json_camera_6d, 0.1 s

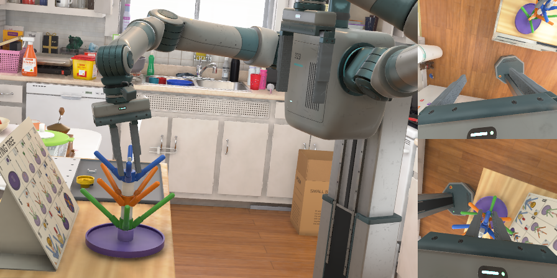R -189 71 1521, 10 96 25, -95 16 -25, 30. L 187 -98 1323, -9 97 22, -42 -23 88, 128. Camera 1519, 9 -97 -22
{"right": {"position": [-0.189, 0.071, 1.521], "rotation": [0.282, 0.217, -0.935, -0.954, 0.163, -0.250], "gripper": 0.030}, "left": {"position": [0.187, -0.098, 1.323], "rotation": [-0.905, 0.017, -0.426, -0.418, -0.234, 0.878], "gripper": 0.128}}

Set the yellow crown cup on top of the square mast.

{"right": {"position": [-0.191, 0.049, 1.515], "rotation": [0.282, 0.215, -0.935, -0.954, 0.162, -0.251], "gripper": 0.030}, "left": {"position": [0.187, -0.098, 1.323], "rotation": [-0.904, 0.015, -0.426, -0.418, -0.233, 0.878], "gripper": 0.128}}
